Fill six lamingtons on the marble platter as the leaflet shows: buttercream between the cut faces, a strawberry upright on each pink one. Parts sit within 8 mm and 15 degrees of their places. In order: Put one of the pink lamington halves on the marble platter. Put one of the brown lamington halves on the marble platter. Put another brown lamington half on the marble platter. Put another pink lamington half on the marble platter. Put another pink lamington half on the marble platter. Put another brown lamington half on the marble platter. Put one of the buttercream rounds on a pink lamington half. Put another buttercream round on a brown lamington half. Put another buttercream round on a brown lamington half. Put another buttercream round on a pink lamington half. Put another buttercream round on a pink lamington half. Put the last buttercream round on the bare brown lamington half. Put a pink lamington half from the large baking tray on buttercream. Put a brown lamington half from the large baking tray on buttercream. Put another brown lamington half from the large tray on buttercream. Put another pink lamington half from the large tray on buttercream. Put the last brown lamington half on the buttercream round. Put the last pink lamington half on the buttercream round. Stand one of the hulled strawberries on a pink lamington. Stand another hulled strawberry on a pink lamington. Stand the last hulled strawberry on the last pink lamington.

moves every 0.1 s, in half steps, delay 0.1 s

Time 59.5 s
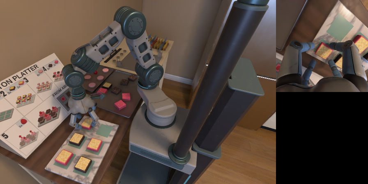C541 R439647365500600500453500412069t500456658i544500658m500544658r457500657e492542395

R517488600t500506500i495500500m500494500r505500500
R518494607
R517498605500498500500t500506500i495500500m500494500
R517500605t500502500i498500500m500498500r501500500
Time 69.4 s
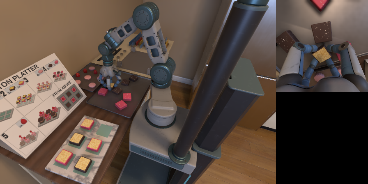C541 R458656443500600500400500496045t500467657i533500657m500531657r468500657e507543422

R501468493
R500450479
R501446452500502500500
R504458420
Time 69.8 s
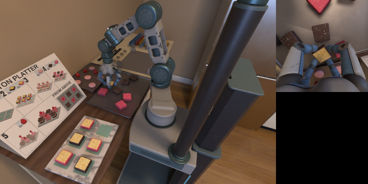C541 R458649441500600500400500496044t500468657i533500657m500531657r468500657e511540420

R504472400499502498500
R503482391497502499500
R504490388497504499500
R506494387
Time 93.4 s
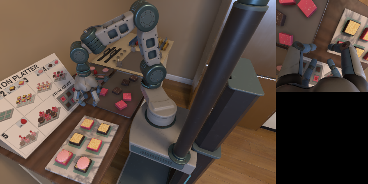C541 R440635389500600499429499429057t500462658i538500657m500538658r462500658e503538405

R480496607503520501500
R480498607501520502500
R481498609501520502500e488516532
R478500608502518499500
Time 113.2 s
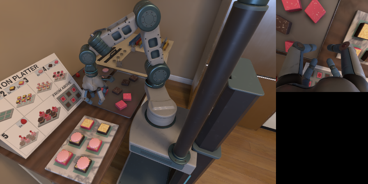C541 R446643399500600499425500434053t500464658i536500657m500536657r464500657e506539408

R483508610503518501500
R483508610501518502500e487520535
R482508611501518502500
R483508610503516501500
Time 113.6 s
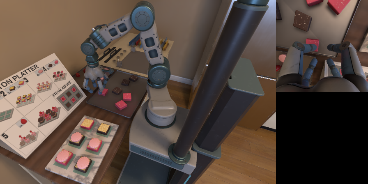C541 R442644422500600500417500444054t500464658i536500657m500536657r464500657e503542415

R482510608503514501500
R483510610501514502500
R483510610501514502500
R484510603500512500500
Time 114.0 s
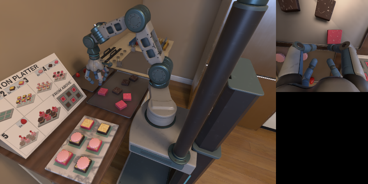C541 R439646446500600500412500453054t500464658i536500657m500537657r464500657e498546423

R485512588502508499500
R490508568503506501500
R493504541
R496502518
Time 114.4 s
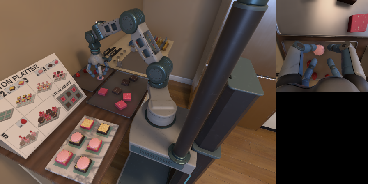C541 R436648465500600500409500459054t500464658i536500657m500537657r464500657e492552432

hold
hold
hold
hold
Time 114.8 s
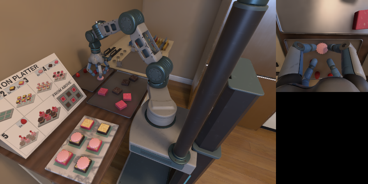C541 R435649467500600500409500460054t500464658i536500657m500537657r464500657e491553433

R500514500t500498500i502500500m500502500r498500500
R500526500500502500500
R498534501
R500534500t500506500i496500500m500496500r505500500
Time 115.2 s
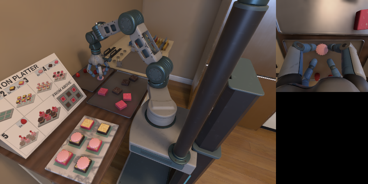C541 R435651467500600501408500460057t500462658i538500657m500538657r462500658e491553434

R500524500t500506500r505500500
R500512500t500506500r505500500
Rt500506500i496500500m500496500r505500500
Rt500506500i496500500m500496500r505500500
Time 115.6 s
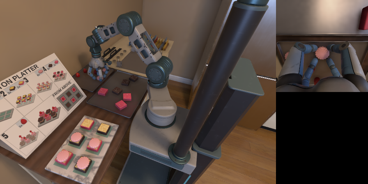C541 R435656467500600500408500460048t500467658i534500657m500534657r466500657e489555435

Rt500506500i496500500m500496500r505500500
R500502500t500501500i501500500m500501500r505500500
Rt500503499i497500499m500496499r503500499
Rt500506497i492500497m500491497r508500497
Rt500507497i489500496m500489496r509500496
hold
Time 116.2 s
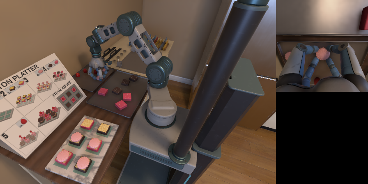C541 R435656467500600501408500460040t500472657i531500657m500532657r471500657e489555435

Ri491500497
R500496500m500491497
R500486500
R500470491
R502458474498498501500
R503458448499494498500
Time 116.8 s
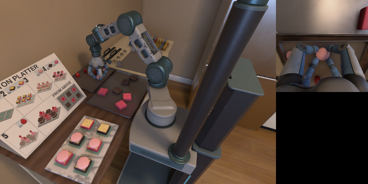C541 R435654467500600501408500461040t500473657i531500657m500531657r472500657e490554434

R503464423499490498500e526474460
R503474402500486500500e528476455
R505478399500484500500
R505482399499484498500
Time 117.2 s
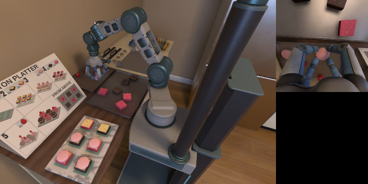C541 R436646452500600500411500454040t500473657i531500657m500531657r472500657e495548426

R504484397497482499500
R506486396497480499500
R506488396497478499500
R502490396499478498500
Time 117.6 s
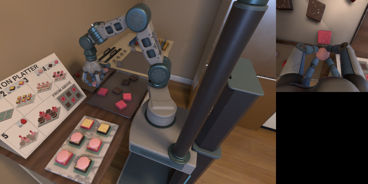C541 R437643430500600500418500443040t500473657i531500657m500531657r472500657e500543417

R503490398500478500500
R504490397500478500500
R506492396497480499500
R506494396497480499500
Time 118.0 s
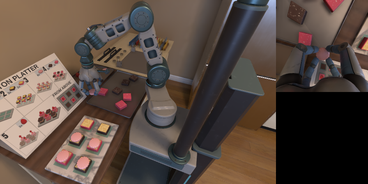C541 R438640408499600500428500431040t500473657i531500657m500531657r472500657e502541410

R504496397499480498500
R504498397499480498500
R504500397499482498500
R505502399498486501500
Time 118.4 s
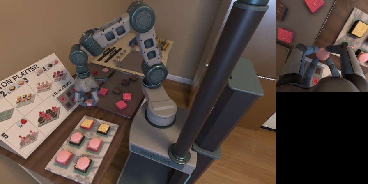C541 R439640386500600500439500421040t500473657i531500657m500531657r472500657e500540404

R506504403498488501500e482510467
R505506422500490500500
R502506451500494500500
R500504475
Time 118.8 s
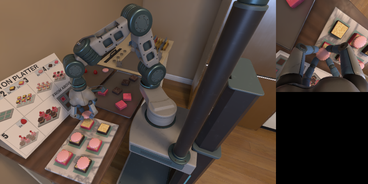C541 R441640367500600500446500416040t500473657i531500657m500531657r472500657e496541397

hold
hold
hold
Ri491501497m501491497r508501497
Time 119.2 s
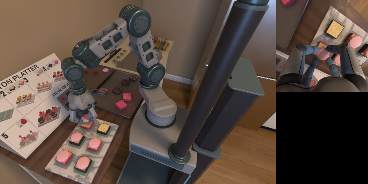C541 R441641363500600500447500415040t500473657i531500657m500531657r472500657e495541396

R498502501i491501497m501491497r508501497
R498512501i491501497m501491497r508501497
R497526499500498500500i491501497m501491497r508501497
R497534499i491501497m501491497r508501497
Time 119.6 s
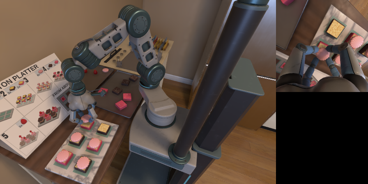C541 R440643364500600500447500415040t500473657i531500657m500531657r472500657e495541396

R500534500t500504499i493501498m501493498r506501498
R500524500t500501499i498500499m500498499r502500499
R500512500t500499500i501500500m500501500r499500500
R500504500t500497500i503500500m500503500r497500500
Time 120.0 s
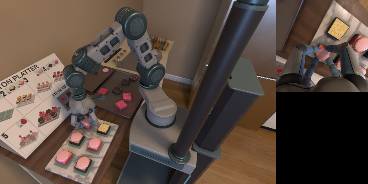C541 R440649363500600500448500415041t500472657i532500657m500532657r471500657e492543394

Rt500495500i505500500m500505500r495500500
Rt500487500i511500500m500511500r488500500
Rt500490500i507500500m500508500r491500500
Rt500494500i503500500m500503500
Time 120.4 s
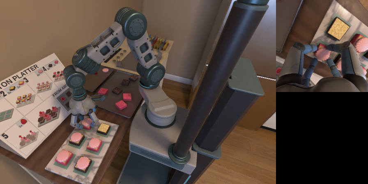C541 R440649363500600500448500415058t500463657i539500657m500539657r463500657e491543394

hold
R500494500
R500484500
R500474512500502500500
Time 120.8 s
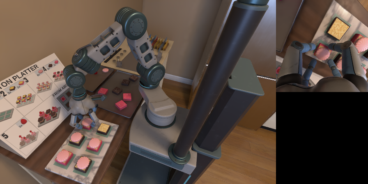C541 R440648363500600500448500415062t500460657i540500657m500540657r460500657e492543394

R500466530
R501468559500504500500
R500480587500508500500
R502490602500512500500t500502499i497500499m500497499r503500499
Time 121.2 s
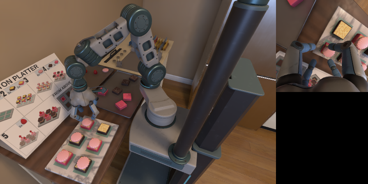C541 R440642372500600500446499416062t500460657i540500657m500540657r460500657e496541398

R502494606500514500500t500505499i493500498m500492498r508500498
R500498607500514500500t500501500i498500500m500498500r503500500
R500500607502514499500t500504499i495500499m500495499r506500499
R501500609502516499500t500499500i503500501m500503501r497500501
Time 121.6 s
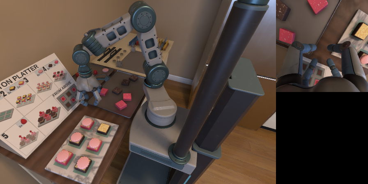C541 R440641395500600499438499422054t500463657i536500656m500536656r465500657e502540406

R502500606502518499500t500499501
R502502606500518500500
R500504607500518500500
R501504609502518499500e501516534
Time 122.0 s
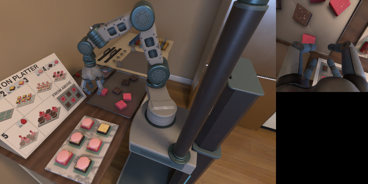C541 R440641417500600499428499430057t500462658i538500657m500538657r462500657e503540412

R500504607503518501500i500500501
R502504606501518502500
R502506606501518502500
R500506607502518499500
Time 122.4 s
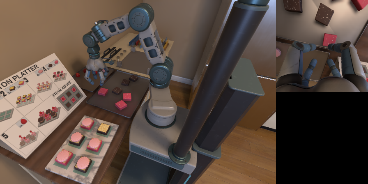C541 R441642440500600499420499440058t500462658i538500658m500538657r462500657e502544420

R502506606502518499500
R499508606503516501500
R500510607501516502500
R502512606501514502500
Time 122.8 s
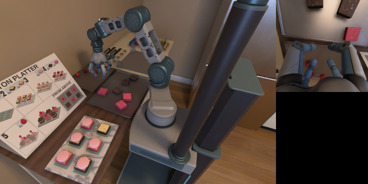C541 R441644463500600499413500451058t500462658i538500658m500538657r462500657e498548429

R502514606503512501500
R500516598503510501500
R500518587502510499500
R499518564
